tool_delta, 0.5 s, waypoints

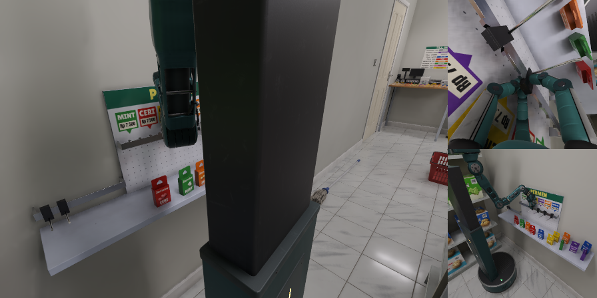R -230 268 890, -20 96 21, -30 15 -94, 7, tips 0 -5 153, 19 11 152, -7 4 152. Base. Camera 508, -1 38 92, 100 3 0

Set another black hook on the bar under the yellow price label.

R500500500500500500547t500469499i511506501m477514500 B500500500
